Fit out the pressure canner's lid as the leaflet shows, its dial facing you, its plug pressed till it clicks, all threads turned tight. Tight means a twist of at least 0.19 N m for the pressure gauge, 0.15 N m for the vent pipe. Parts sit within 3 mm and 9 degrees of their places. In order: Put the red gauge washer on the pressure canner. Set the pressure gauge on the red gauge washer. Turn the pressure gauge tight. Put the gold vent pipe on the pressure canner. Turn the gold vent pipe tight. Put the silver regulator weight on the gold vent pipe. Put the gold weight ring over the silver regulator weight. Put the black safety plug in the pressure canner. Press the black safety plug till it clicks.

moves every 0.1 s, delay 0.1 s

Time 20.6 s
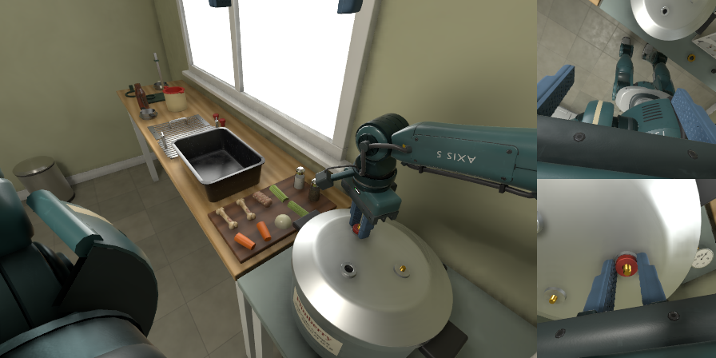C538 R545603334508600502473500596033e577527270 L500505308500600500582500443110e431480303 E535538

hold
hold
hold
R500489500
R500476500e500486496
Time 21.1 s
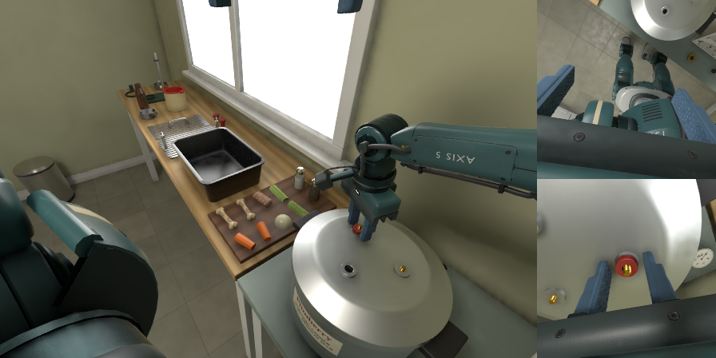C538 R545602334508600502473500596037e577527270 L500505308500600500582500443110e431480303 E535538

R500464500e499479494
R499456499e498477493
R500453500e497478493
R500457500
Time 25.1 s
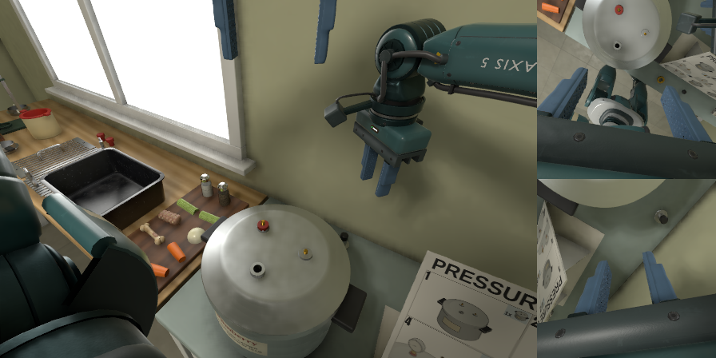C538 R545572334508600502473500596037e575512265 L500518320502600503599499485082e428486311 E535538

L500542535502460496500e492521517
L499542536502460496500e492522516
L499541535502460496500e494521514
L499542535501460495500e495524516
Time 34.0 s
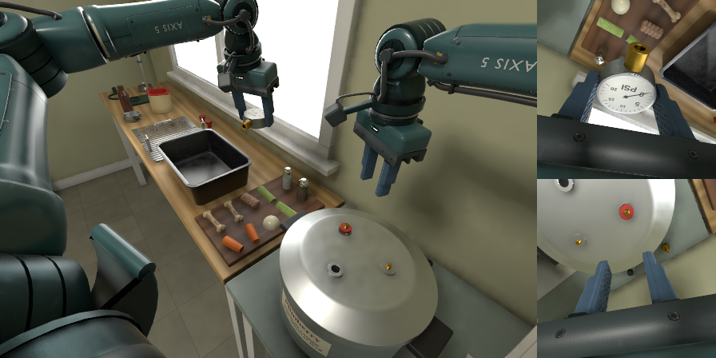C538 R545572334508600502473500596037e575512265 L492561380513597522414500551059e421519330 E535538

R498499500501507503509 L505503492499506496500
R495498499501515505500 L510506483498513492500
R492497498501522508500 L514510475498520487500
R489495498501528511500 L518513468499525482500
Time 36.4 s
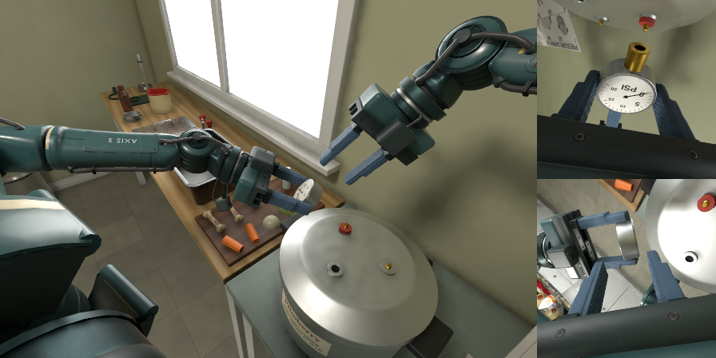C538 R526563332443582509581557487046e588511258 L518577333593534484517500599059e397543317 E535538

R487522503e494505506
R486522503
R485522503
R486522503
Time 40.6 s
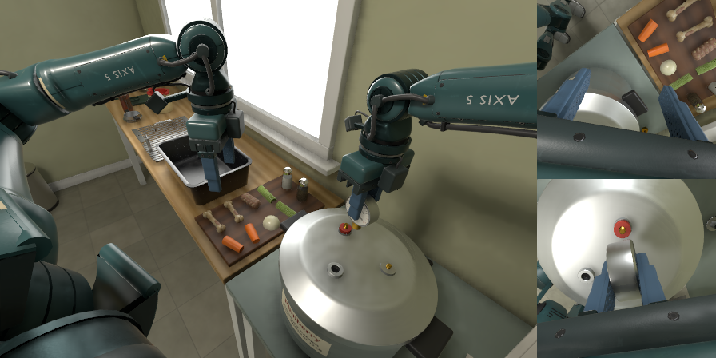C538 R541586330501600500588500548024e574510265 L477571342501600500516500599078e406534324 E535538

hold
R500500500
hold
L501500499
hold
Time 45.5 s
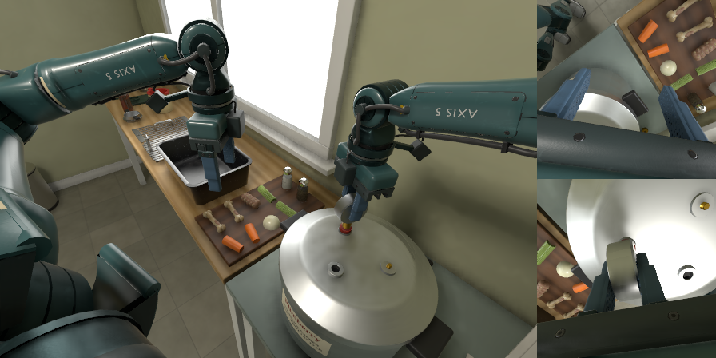C538 R539590335501600500527500404024e570516269 L478571342501600500517500599078e406534324 E535538

R500500500500500500540
R500500500500500500540
R500500500500500500540
R500500500500500500536
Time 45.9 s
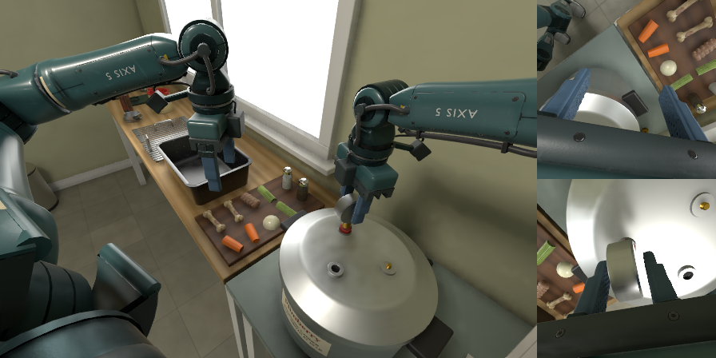C538 R539590335501600500526500404042e570516269 L478571342501600500517500599078e406534324 E535538

hold
hold
hold
hold
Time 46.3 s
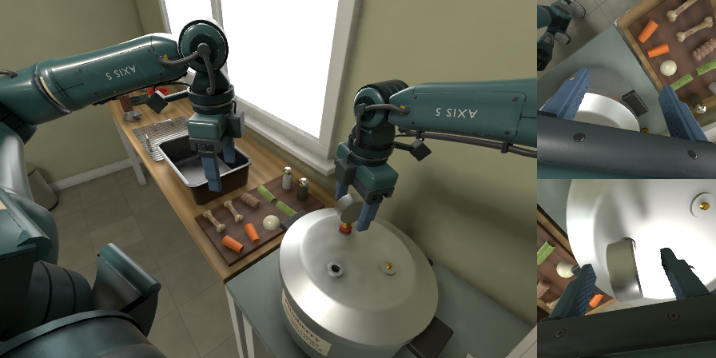C538 R539590335501600500526500404074e570516269 L478571342501600500517500599078e406534324 E535538

R500500500500498500500
R500501501500482500500
R500501501500462501500
R501501500500451500500
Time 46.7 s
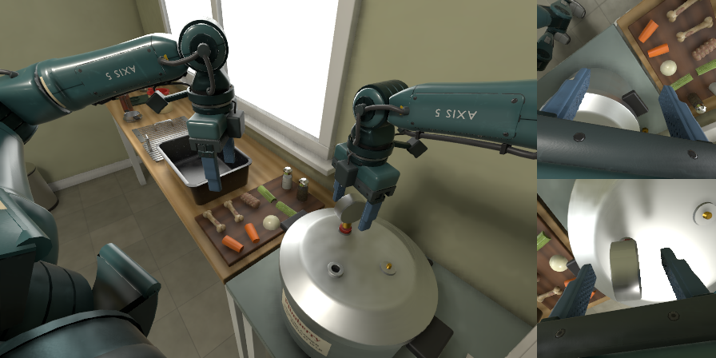C538 R539591335500600500545500410074e570516269 L478571342501600500517500599078e406534324 E535538

R501501500500449500500
R500500500500448500500
R500500500501448500500
R500500500501449500500
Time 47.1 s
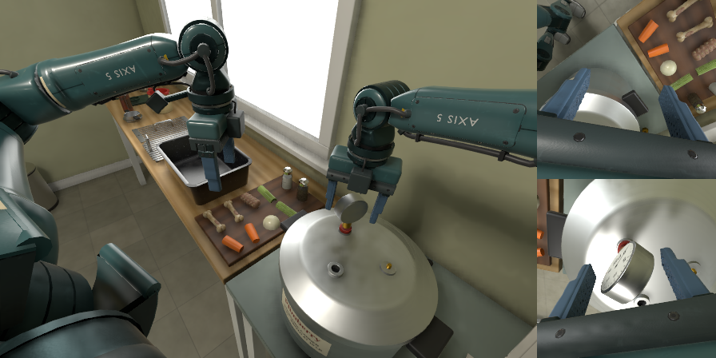C538 R539591335500600500595500468074e573520269 L478571342501600500517500599078e406534324 E535538

R500500500500449500500
R500500500500448500500
R500500500500448500500
R500500500500448500500e502504500
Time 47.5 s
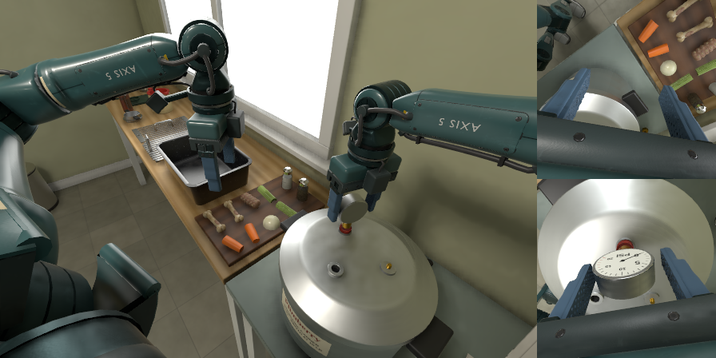C538 R539591335500600500590500543074e575523270 L478571342501600500517500599078e406534324 E535538

R500500500501448500500
R500500500501448500500
R500500500500448500500
R500500500500448500500
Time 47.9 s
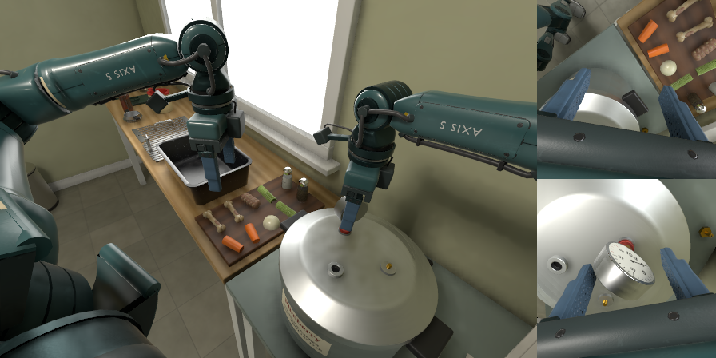C538 R539591335500600501533499594074e576526270 L478571342501600500517500599078e406534324 E535538

R500500500500448500500
R500501500500448500500
R499500500500448500500
R499500500500448500500e500500499
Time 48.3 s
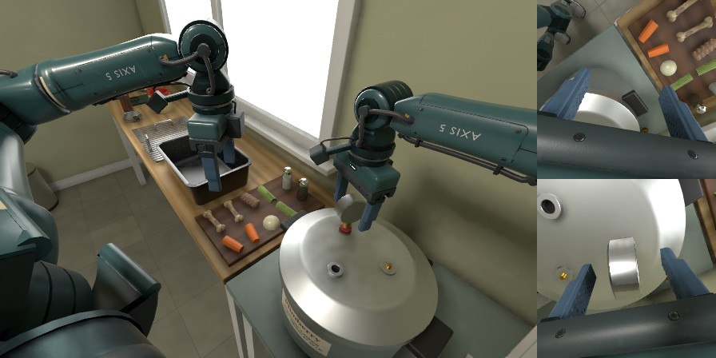C538 R539591335500600500457500590074e577529270 L478571342501600500517500599078e406534324 E535538

R500500500500448500500
R500500500501448500500
R500500500500448500500
R500500500500448500500
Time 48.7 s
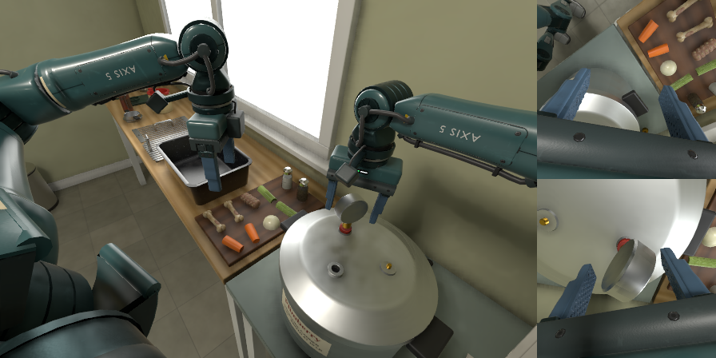C538 R539591335500600500403500524074e577530270 L477571342501600500517500599078e406534324 E535538

R500500500500449500500
R500500500501466500500
R500500500500487500500
hold
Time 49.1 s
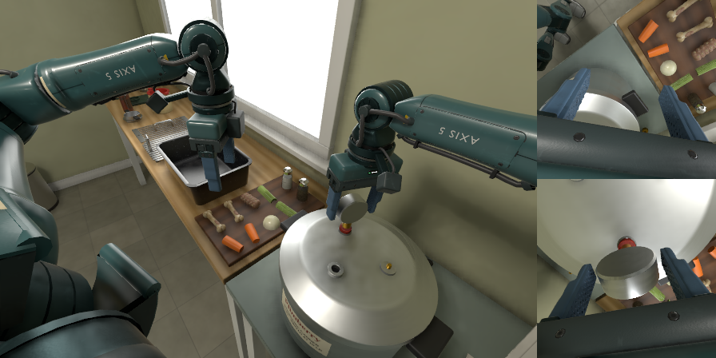C538 R539591335500600500404500474074e577531270 L478571342501600500517500599078e406534324 E535538

R500500500500500500480
hold
hold
hold
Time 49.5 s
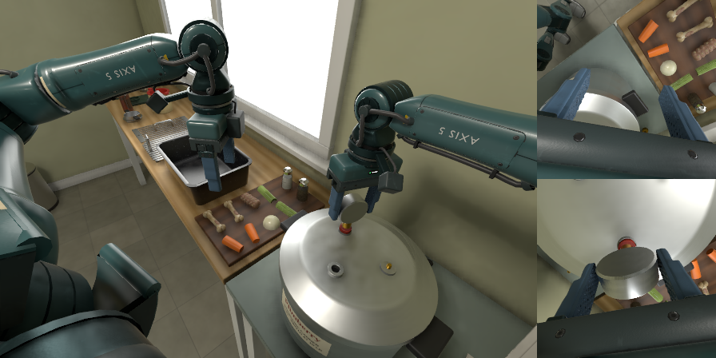C538 R538591335499600500404499473061e577531270 L478571342501600500517500599078e406534324 E535538

hold
hold
R501500500500502500493
R501500500500518500504
R501500500500539500500
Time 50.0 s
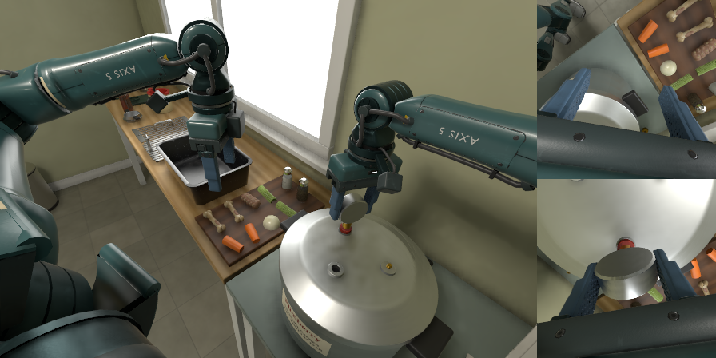C538 R538591335499600500403499477059e578532270 L478571342501600500517500599078e406534324 E535538

R501500500500549500500
R501500500499552500500
R501500500499553500500
R501500500499553500500
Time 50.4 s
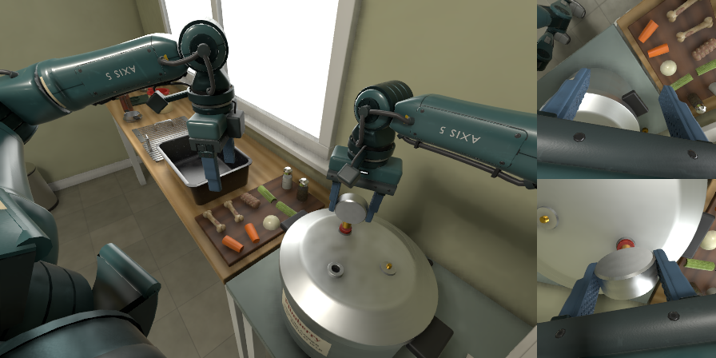C538 R538591335499600500418499557059e577530270 L478571342501600500517500599078e406534324 E535538

R501500500500552500500e498492500
R501500501499551499500
R501500501499551499500
R500500501499552500500
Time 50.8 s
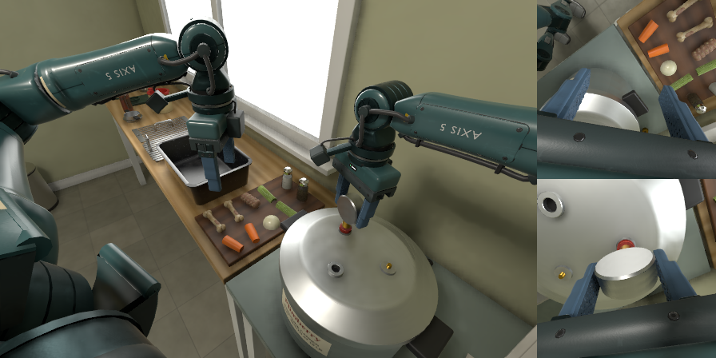C538 R539591335500600500482499598059e577527270 L478571342501600500517500599078e406534325 E535538

R500500501499552500500
R500500501499553500500
R500500501499552500500
R500500501499552500500
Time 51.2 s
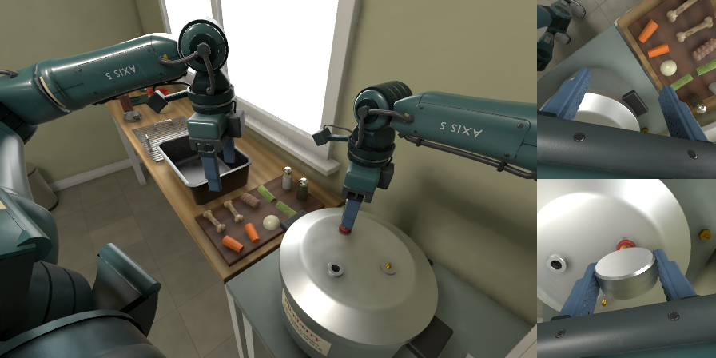C538 R539591335500600501548499588059e576526270 L478571342501600500517500599078e406534325 E535538

R500500501499552500500
R500500501499552501500e495492500
R500500501499553501500
R500500501500552501500
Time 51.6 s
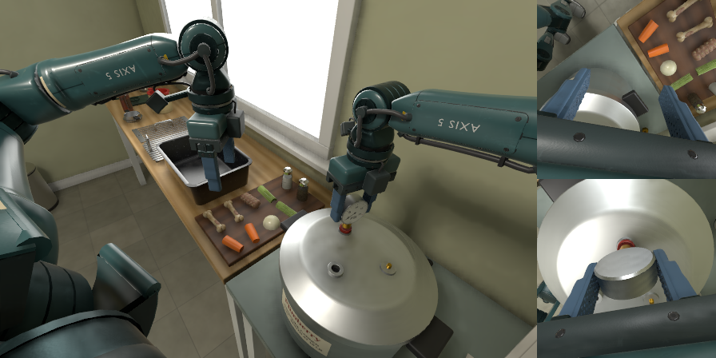C538 R539591335501600500596499528059e575523270 L478571342501600500517500599078e406534325 E535538

R500500501500552501500
R500500501500552501500
R500500501500552500500
R500500501500552500500
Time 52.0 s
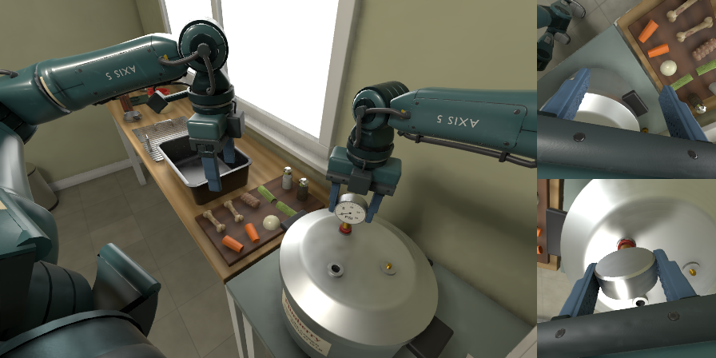C538 R539591335501600500588499452059e573520269 L478571342501600500517500599078e406534324 E535538

R500500501500551501500
R501501501500550501500
R501501501500535500500
R501501501500514500500
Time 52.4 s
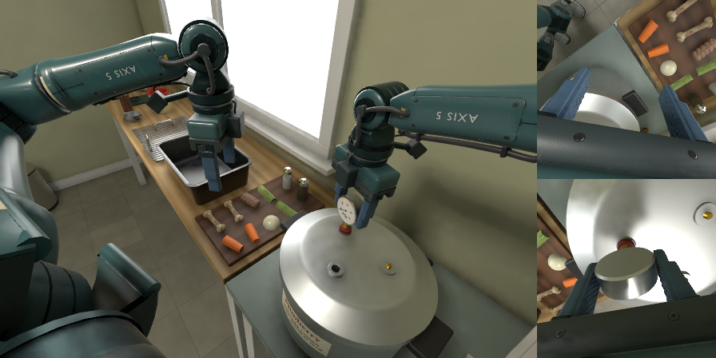C538 R539591335500600500532500405059e571518269 L478571342501600500517500599078e406534325 E535538

hold
hold
R500500500500500500500
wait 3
R500500500500499500515
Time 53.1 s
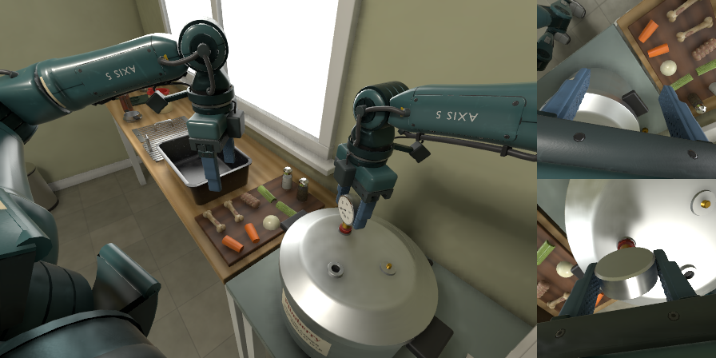C538 R538591335500600500526500403059e571517269 L478571342501600500517500599078e406534324 E535538

hold
hold
R500500500
R500500500500495500500
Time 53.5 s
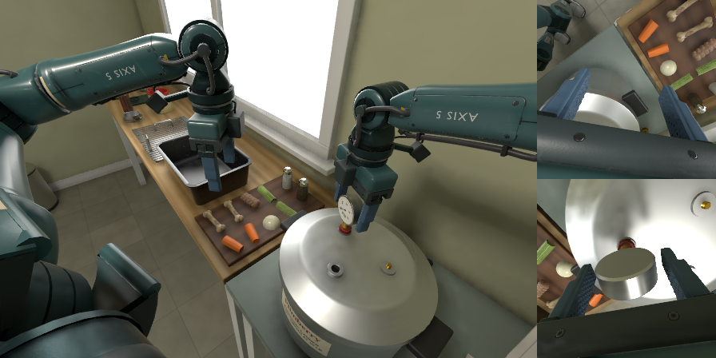C538 R539591335500600500526500404074e571517269 L478571342501600500517500599078e406534324 E535538

R500501500500476500500
R500501501500457500500
R501500501501450500500
R501500500501449500500
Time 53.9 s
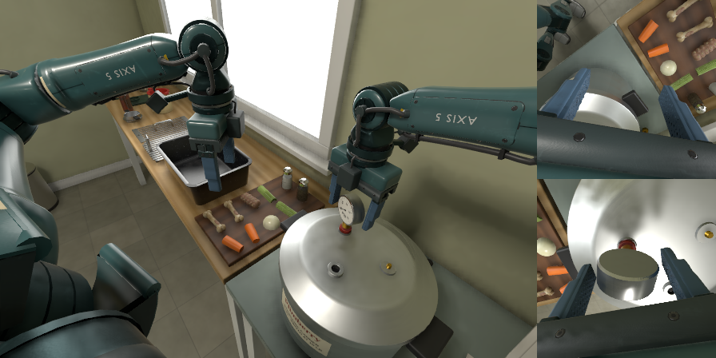C538 R538591335500600500565500424074e572519269 L478571342501600500517500599078e406534324 E535538

R500500500500448500500
R500500500500448500500
R500500500501448500500
R500500500501448500500
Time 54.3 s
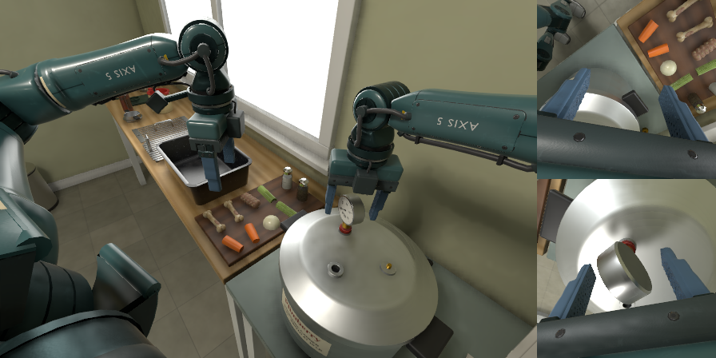C538 R539591335500600500600500492074e574522270 L478571342501600500517500599078e406534324 E535538

R500500500500448500500
R501500500500448500500
R500500500501448500500e502502500
R500500500501448500500
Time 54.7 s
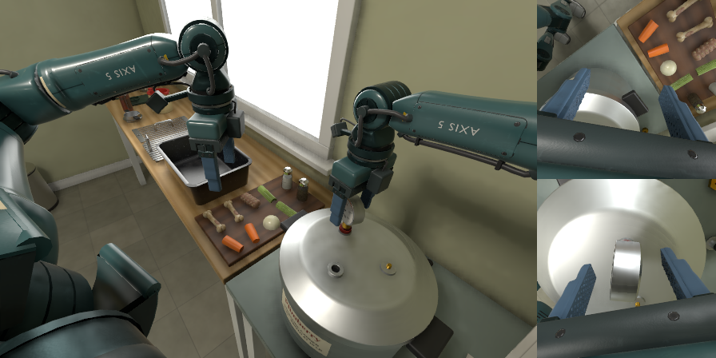C538 R539591335500600500576500565074e575525270 L478571342501600500517500599078e406534324 E535538

R500499500500449500500
R500500500500448500500
R500501500501449500500
R500501500500448500500
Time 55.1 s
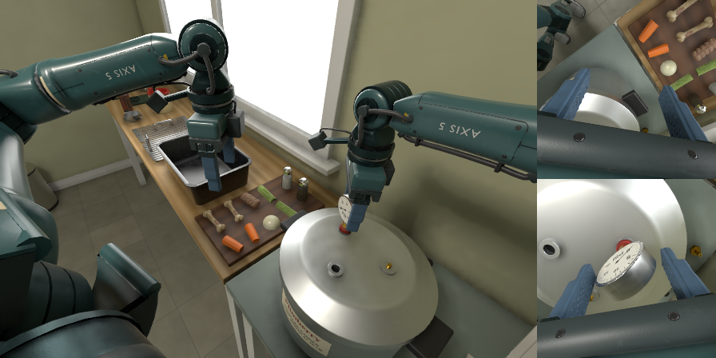C538 R539591335500600500508500600074e576527270 L478571342501600500517500599078e406534324 E535538

R500500500500448500500
R499500500501448500500
R500500500500448500500
R500500500500448500500
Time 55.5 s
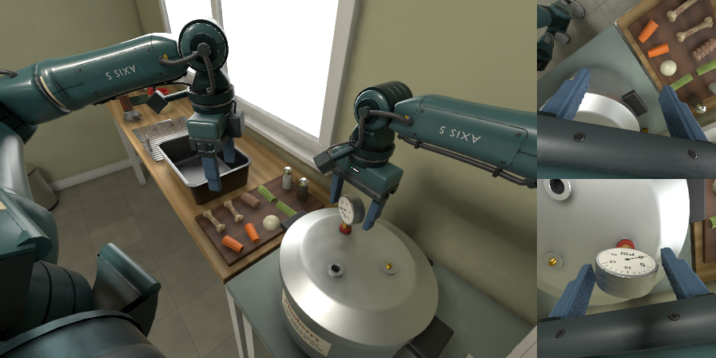C538 R538591335500600500435499576074e577530270 L478571342501600500517500599078e406534324 E535538

R500500500500448500500
R500500500501449500500e501501500
R500500500501449500500
R501500500500453500500
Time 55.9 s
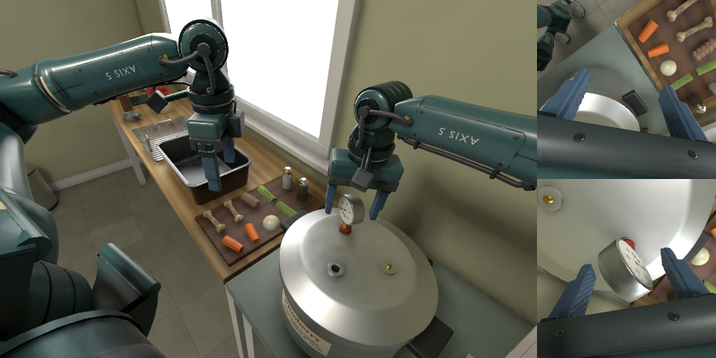C538 R539591335499600500400499508074e577531270 L478571342501600500517500599078e406534324 E535538

R500500500500472500500
hold
R500500500
R500500500500500500460
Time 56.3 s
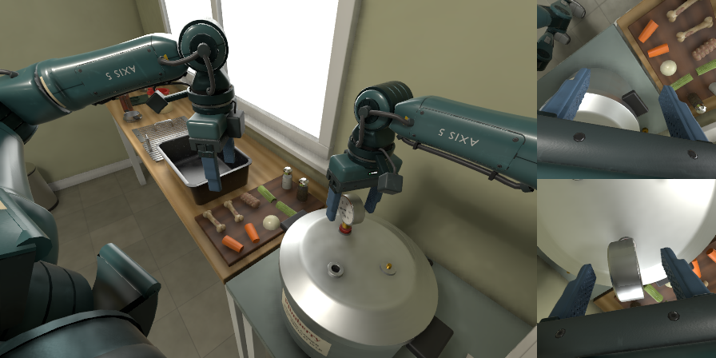C538 R539591335499600500404499473074e578532270 L478571342501600500517500599078e406534324 E535538

R500500500500500500460
R500500500500500500460
R500500500500500500460
R500500500500501500463
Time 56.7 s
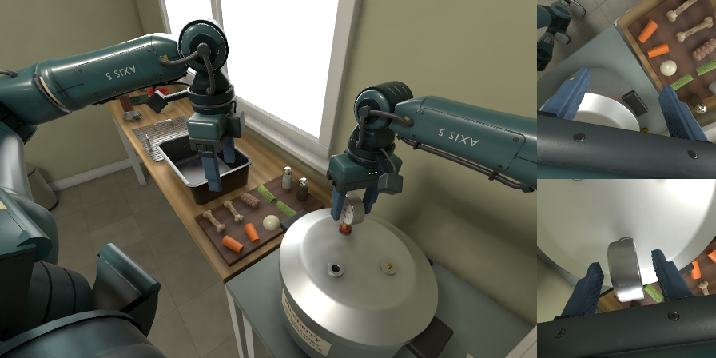C538 R539591335499600500404499473046e578532270 L478571342501600500517500599078e406534324 E535538

hold
hold
hold
hold
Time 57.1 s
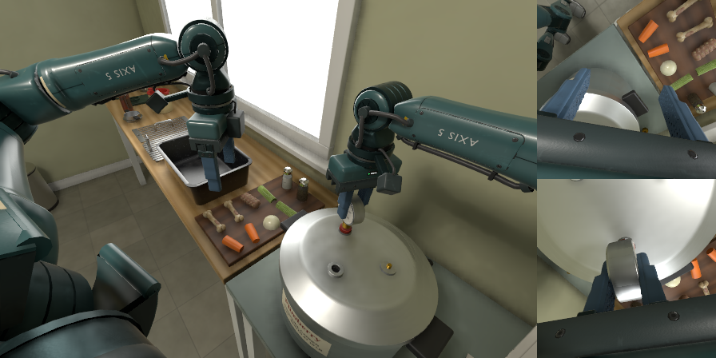C538 R538591335500600500403500474024e578532270 L478571342501600500517500599078e406534324 E535538

hold
R501500500500504500492
R501500500500523500500
R501500500499543500500
R501500500499551501500
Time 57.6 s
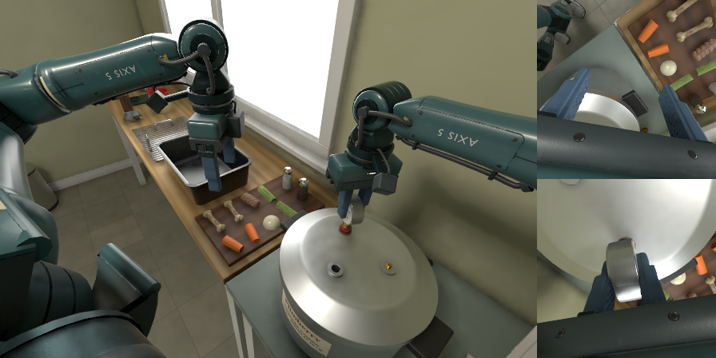C538 R538591335500600500400500497024e577531270 L478571342501600500517500599078e406534324 E535538

R501500500500552501500
R501500500499552501500
R501500500499552501500e498493500
R501500501500553501500
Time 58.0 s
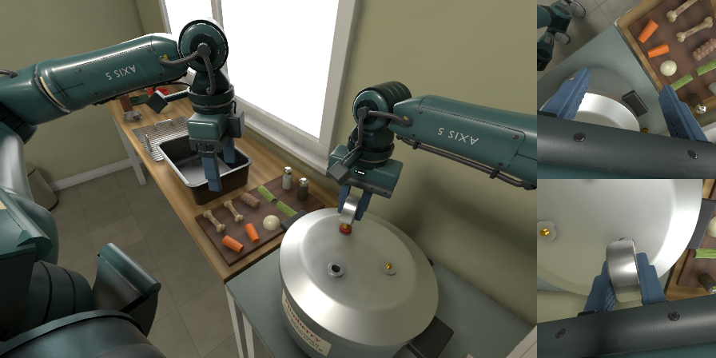C538 R539591335500600500427500568024e577529270 L478571342501600500517500599078e406534324 E535538

R500500501500553501500
R500500501500552501500
R500500501500552501500
R500500501500552501500
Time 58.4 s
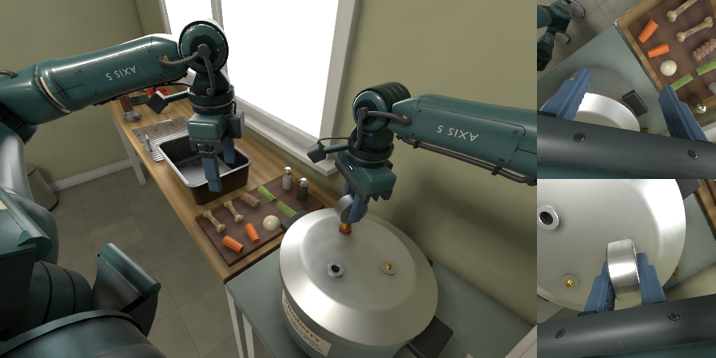C538 R539591335501600500497500600024e576528270 L478571342501600500517500599078e406534325 E535538

R500500501500551501500
R500500501500552501500
R500500501500552500500
R500500501500553500500
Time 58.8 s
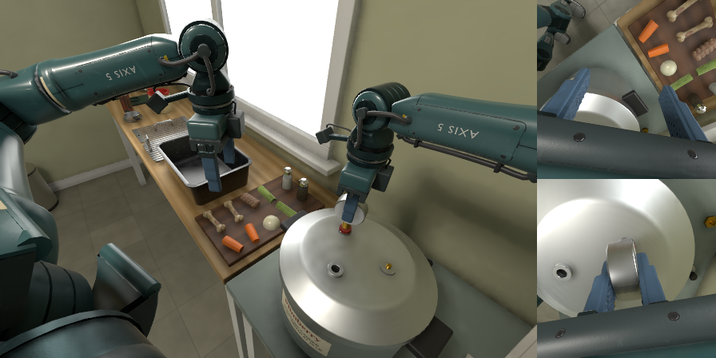C538 R539591335501600500561500580024e576526270 L478571342501600500517500599078e406534325 E535538

R500500501500553500500
R500500501500552500500e496492499
R500500501500552500500
R500500501500552500500
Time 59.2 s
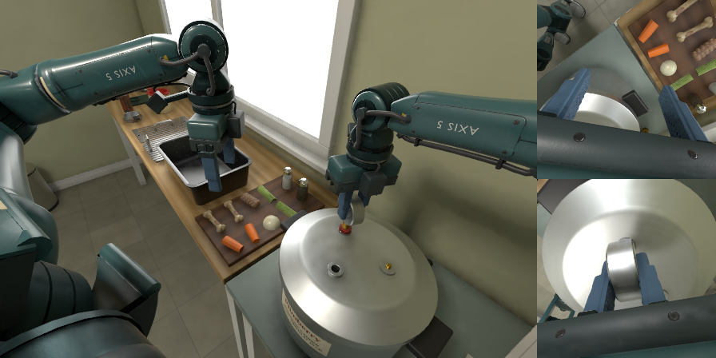C538 R539591335501600500599499513024e575524270 L478571342501600500517500599078e406534325 E535538

R500500501500552500500
R500500501500552501500
R500500501500552501500
R501500501499553501500e494492499
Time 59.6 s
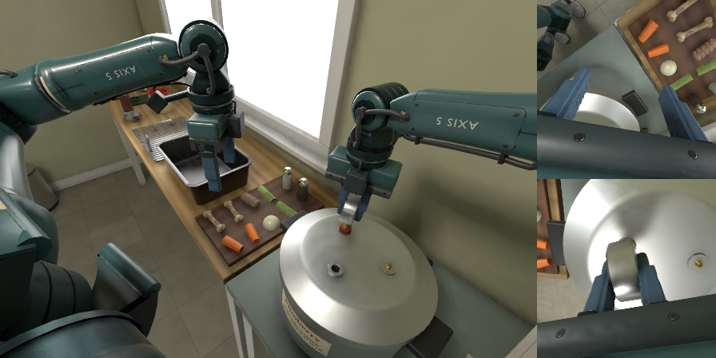C538 R539591335501600500579500439024e573521269 L478571342501600500517500599078e406534324 E535538

R501500501499547501500
R501500501500528500500
R501500501500510500500
hold
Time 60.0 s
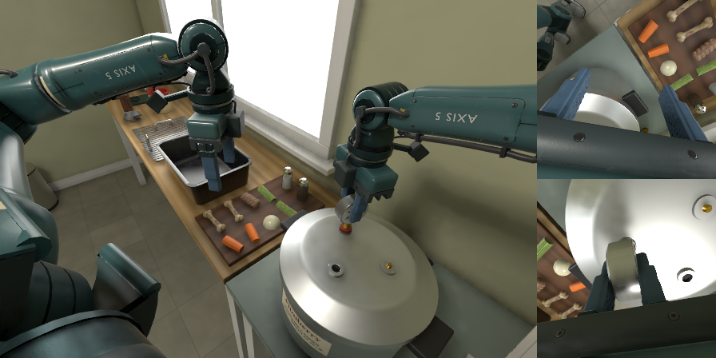C538 R539591335500600500528500404024e571518269 L478571342501600500517500599078e406534325 E535538

hold
R501500501500500500540
R501500501500500500540
R501500501500499500540
